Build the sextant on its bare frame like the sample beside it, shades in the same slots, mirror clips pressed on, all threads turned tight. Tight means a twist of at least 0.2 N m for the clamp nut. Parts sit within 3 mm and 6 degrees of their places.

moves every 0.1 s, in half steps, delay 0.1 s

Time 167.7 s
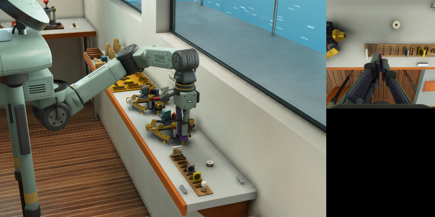C522 R515659599500600499533499406003e466620671

R476498629502500501500e434506588
R475500631e429508585
R476500629
R475502631
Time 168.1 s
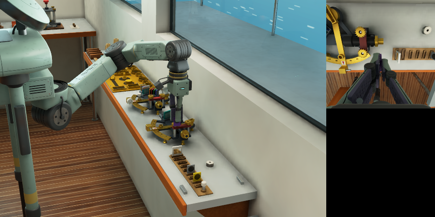C522 R510658626500600499533499406003e453621689

R475502631
R477500628
R476500629
R478500623e428504538
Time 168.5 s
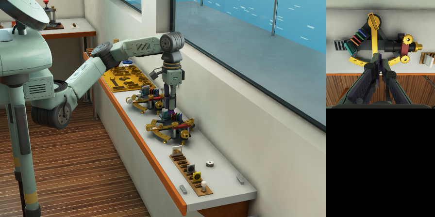C522 R505658654500600499533499406003e438626704

R478500619e423484527
R483502595502500501500e441488518
R487508569
R493524539
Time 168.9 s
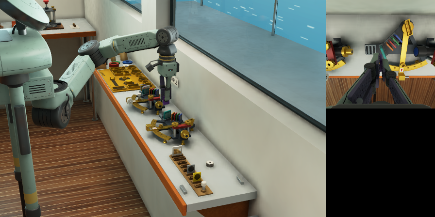C522 R500659676500600499533499406003e423626711

R497536515
R501544503
R500546500
R500538500
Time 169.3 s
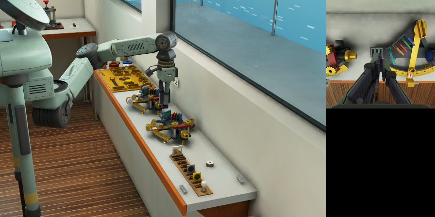C522 R500666680499600500533500406003e420630713

R500524500
hold
R501502498
hold
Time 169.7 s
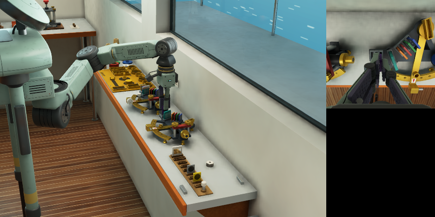C522 R500671680500600500533500406003e420633714

hold
R500500500
R500504500
R500510500
R501512498
R500512500
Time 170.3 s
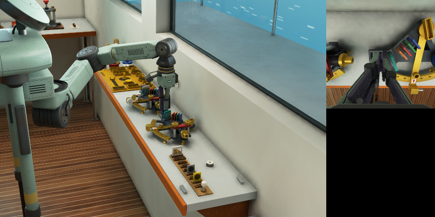C522 R500672680500600500533500406003e420633714

R500512500
R500510500
R500508500
hold
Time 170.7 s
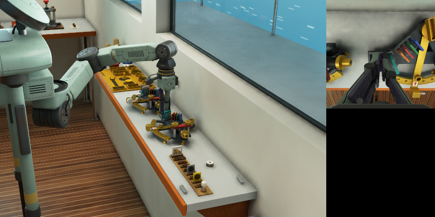C522 R500674680500600500533500406003e420635715

hold
hold
R500498500500500500510
R500498500500500500506
hold
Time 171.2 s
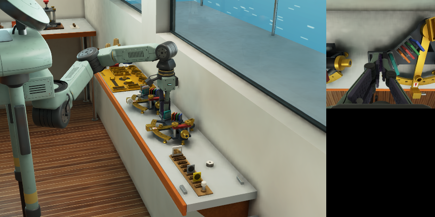C522 R500675680500600500533500406004e420635715

hold
R500494500
R500480500
R500464500
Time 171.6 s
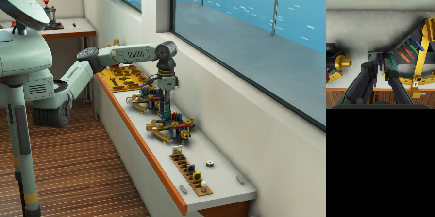C522 R500674680500600500533500406012e420635715

R500448500
R501450498
R502468494
R505488479
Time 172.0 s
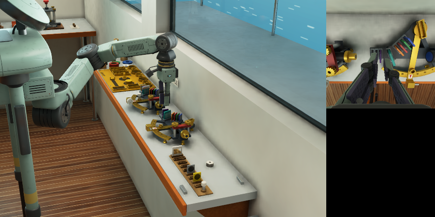C522 R500665680500600500533500406012e420630713

R509496455
R515500425
R522502398
R524500381e565472460
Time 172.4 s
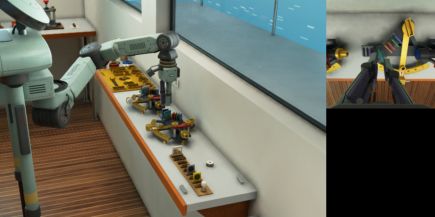C522 R502663671500600500533500406012e425628711

R526500372
R527500370
R527502370500500500500
R528500368
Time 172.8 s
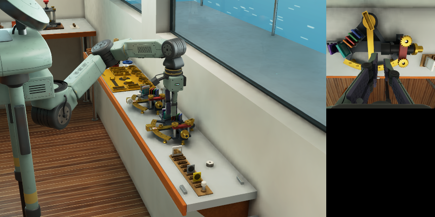C522 R507663645499600500533500406012e440623701

R528500368
R526504375
R527508373e576512419
R527516370e578524413
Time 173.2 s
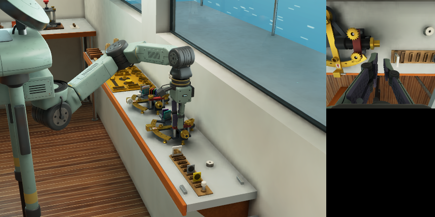C522 R513664617499600501533501406012e456620685

R527528373
R527536377
R524540385
R519534409499500497500
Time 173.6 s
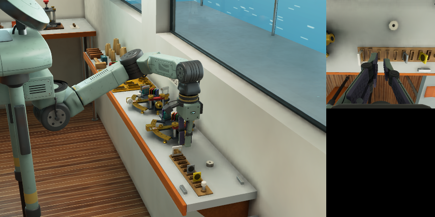C522 R518669590499600501533501406012e471624665

R513524439
R508514467
hold
hold
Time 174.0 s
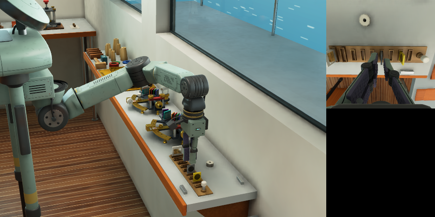C522 R521674575500600501533501406012e477626652

hold
hold
R499512502498502499500
R499522502
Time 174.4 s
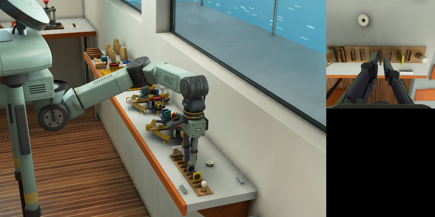C522 R521674575500600501533501406012e477626652

R501528503
R502528501
R500520500
hold
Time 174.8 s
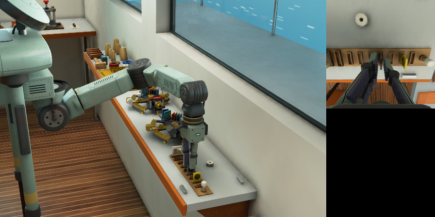C522 R521679576500600500532500405012e477629654

hold
R500500500498500499488
hold
hold
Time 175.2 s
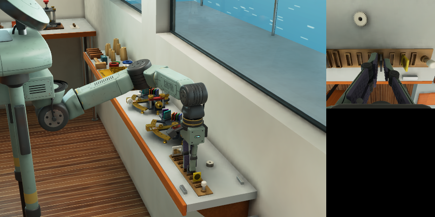C522 R521680576501600500532499405012e477629655

hold
hold
hold
hold
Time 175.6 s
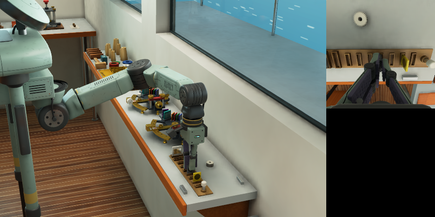C522 R521681576501600499532499405003e477629655

hold
R500490500
R500478500
R500462500
R499448504
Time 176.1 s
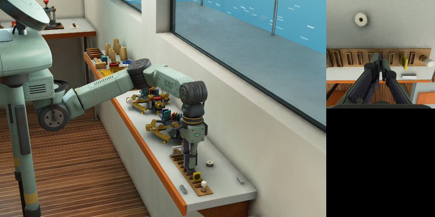C522 R521678576501600499532499405003e477628655

R495436521
R489436544
R485440577502500501500
R481450601
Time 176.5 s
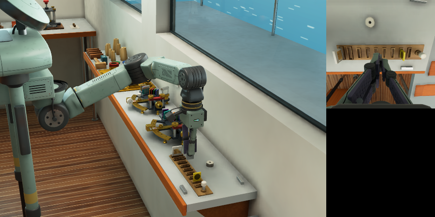C522 R520666580501600499532499405003e474623657

R477468618
R472482629
R472494629
R473498630
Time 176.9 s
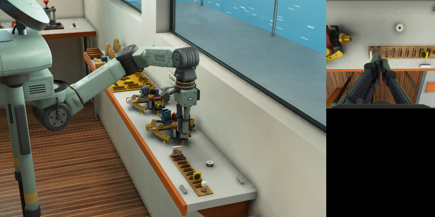C522 R515658604501600499532499405003e464621675

R473502630e429508585
R474502633e425512580
R473500630
R472500632
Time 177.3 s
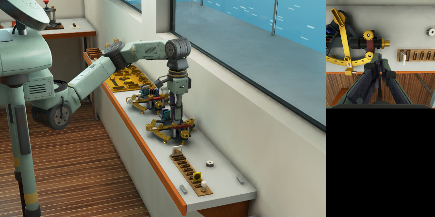C522 R510658631501600499532499405003e449623694

R473500630
R474500628e428514548
R474502628503498502500e416490537
R473502623e422490529
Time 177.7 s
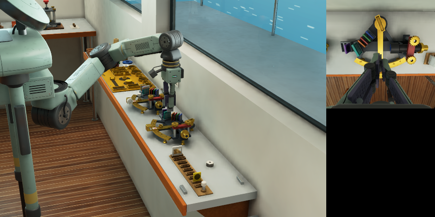C522 R504658659501600499532499405003e433628707

R476506608e439506526
R482516585500500500500e455520523
R490530554
R495540525
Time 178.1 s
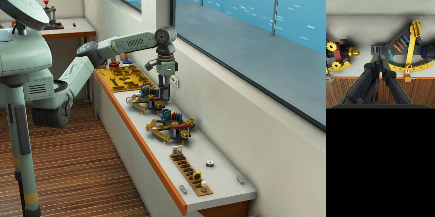C522 R499660681500600500533500406003e420628713

R499542509e487504505
R501540503e486488500
R500528500e488488499
R501518498
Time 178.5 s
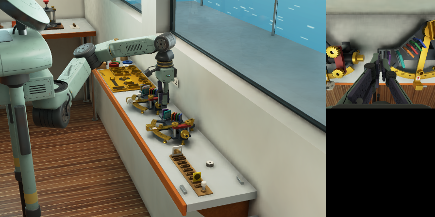C522 R498668685500600500533501406003e416630714

R500508500
hold
hold
hold
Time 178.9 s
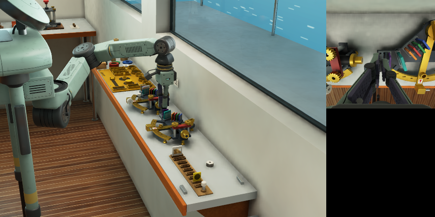C522 R498670685500600500533500406003e416630714

R500502500
R500504500
R499508502
R499508502
R499510502
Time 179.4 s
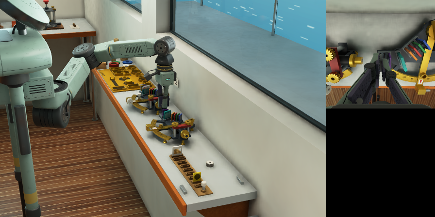C522 R498671685500600500533500406003e415630714

R500510500
R500510500
R500508500
R500508500
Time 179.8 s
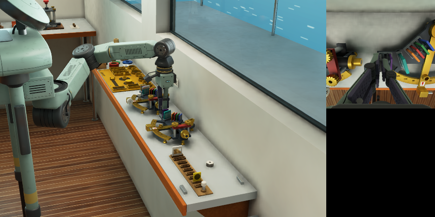C522 R498673685500600500533500406003e415631715

hold
hold
hold
hold
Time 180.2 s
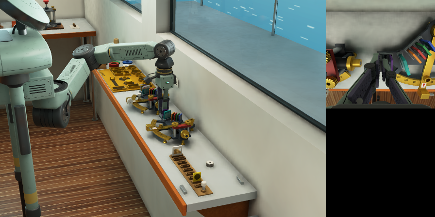C522 R498674685500600500533500406003e415632715

R500500500
R500500500500500500510
R500500500500500500506
hold
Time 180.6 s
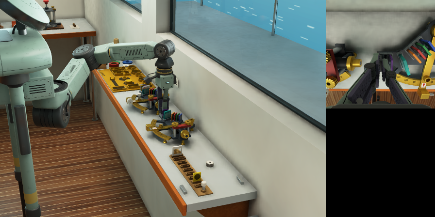C522 R498674685500600500533500406005e415632715

hold
R500498500
R500486500
R500470500
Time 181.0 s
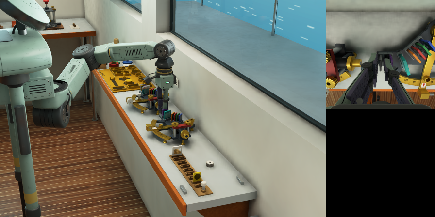C522 R498674685500600500533500406012e415632715

R500452500
R501444496
R503458485
R507482466
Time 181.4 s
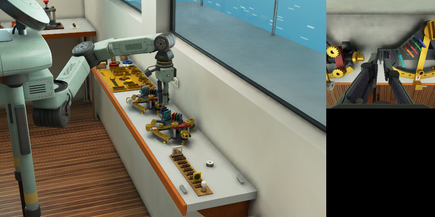C522 R498665685500600500533500406012e416628713

R514494437
R521498410
R527500387
R528502376e569476460
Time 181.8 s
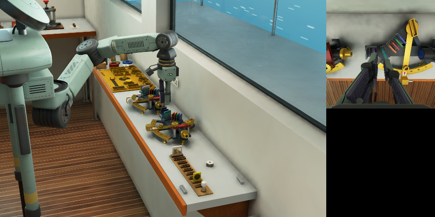C522 R501663673500600500533500406012e422625710

R528502371e572474452
R529500370e575478448
R528500371e585496444
R529500370e593512440
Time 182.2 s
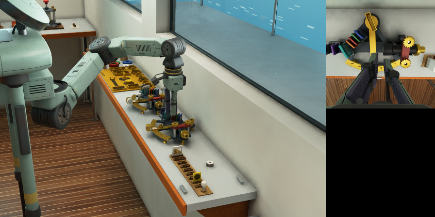C522 R507663646500600501533501406012e438620700

R528502371
R529502370
R527502373
R529508370
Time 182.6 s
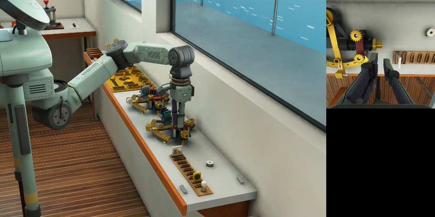C522 R513663619499600501533501406012e456620686

R531516371
R529524370
R529530370
R530532372
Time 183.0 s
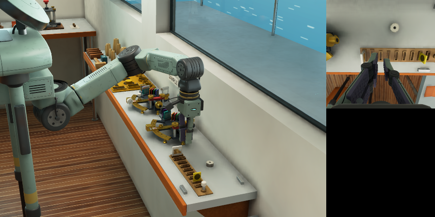C522 R519666591499600501533501406012e470620665

R526530389
R522526408
R517520441
R510512468
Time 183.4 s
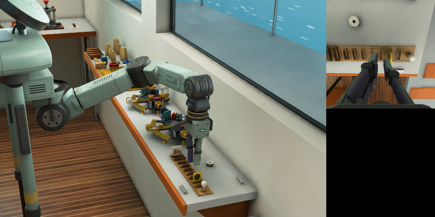C522 R524672567499600501533501406012e478625643

R505506489
hold
hold
hold
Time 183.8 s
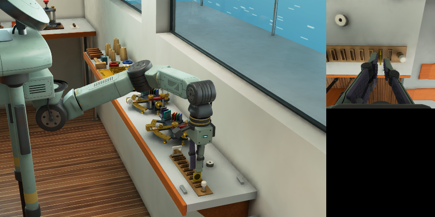C522 R525674563500600501533501406012e479626639

hold
R500508500500502500500
R499514502498502499500
R499520502
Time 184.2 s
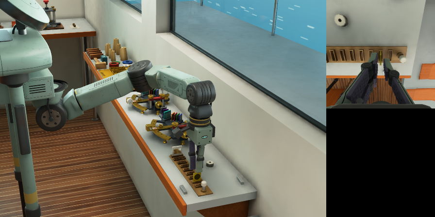C522 R525675563500600500532500405012e479626639

R500518500
R500514500
hold
hold
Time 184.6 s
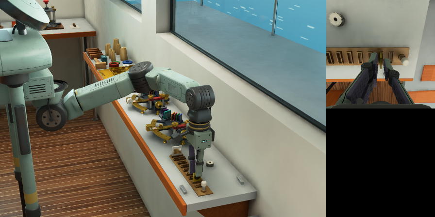C522 R525678563500600500532500405012e479628641

R500500500500500500488
hold
hold
hold
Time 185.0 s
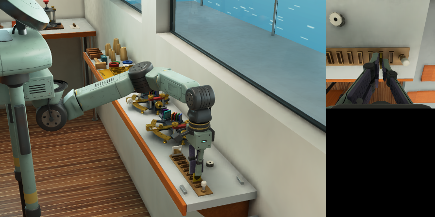C522 R525678563500600500532500405004e479628641

hold
hold
hold
hold
R500492500
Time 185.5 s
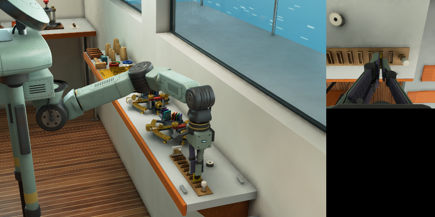C522 R525678563500600500532500405003e479628641

R500482500
R500466500
R499454504
R495446521
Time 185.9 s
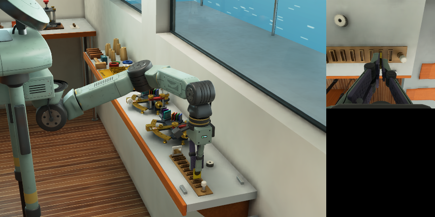C522 R525673563500600500532499405003e479626640

R491444545
R485444575e472464561
R478446602
R474458618
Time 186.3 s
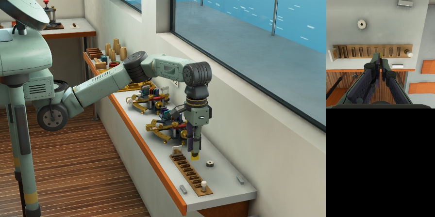C522 R523661575501600499532499405003e475620647

R472470629
R472486632
R472494629
R471500630
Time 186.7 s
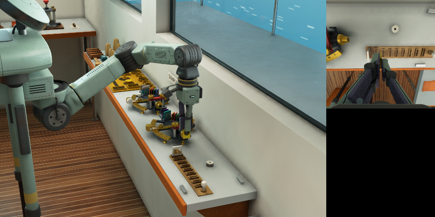C522 R517656601501600499532499405003e465616669

R471500633
R472500629501500503500
R472502632e429512575
R472502629
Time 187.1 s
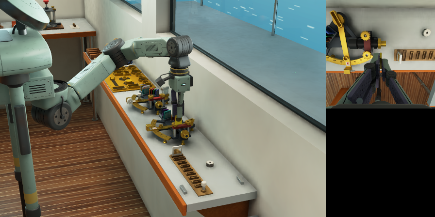C522 R511656629501600499532499405003e452619689

R472500629
R471500630
R472500632
R474500625
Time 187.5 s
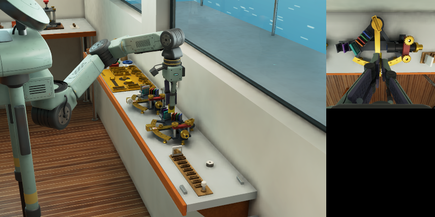C522 R505656656500600499532499405003e436623703

R475500617503498502500
R480502596
R485502567502500501500e466502513
R493504539e474494506
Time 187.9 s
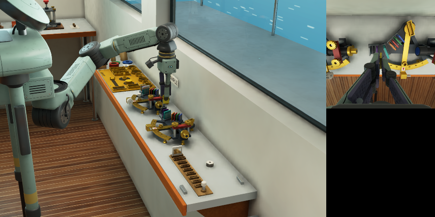C522 R500656679500600500533500406003e424628711

R497508515e483486500
R499520504e486488500
R500534500e488498504
R500546500e490512508
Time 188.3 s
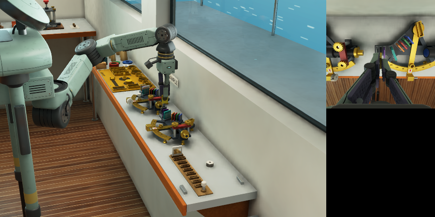C522 R499659682499600500533501405003e419626712

R500548500
R500538500
R500522500
R500510500
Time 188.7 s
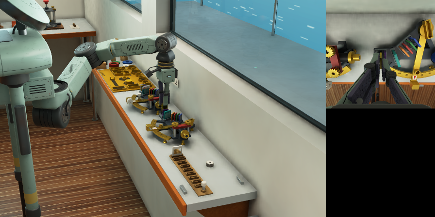C522 R499667682499600500533500405003e418629713

hold
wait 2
R500502500
R500506500
R500508500
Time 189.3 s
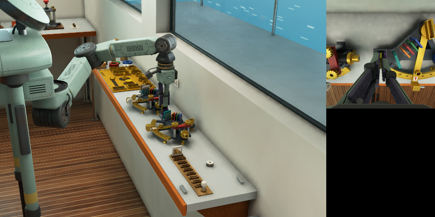C522 R499668682499600500533500405003e418629714

R500508500
R500508500
R499510502
hold
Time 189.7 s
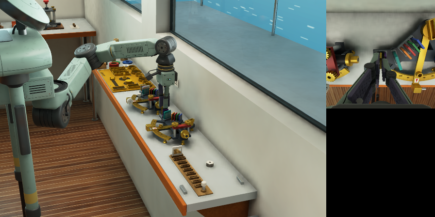C522 R499670682499600500533500405003e418630714

R500502500
hold
hold
hold
